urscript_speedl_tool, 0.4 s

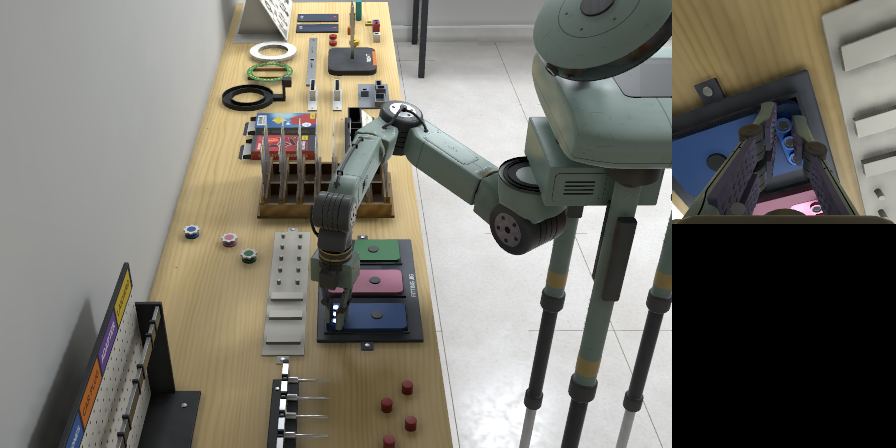R -8 1081 1294, 0 100 0, -94 0 34, 14. Base. Camera 1120, 0 55 83, 100 1 0

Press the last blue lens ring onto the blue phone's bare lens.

speedl(in_tool([0.000, -0.001, -0.007, -0.01, 0.00, 0.00]), a=5)
rq_move(204)
set_base([0.000, 0.000, 0.000])
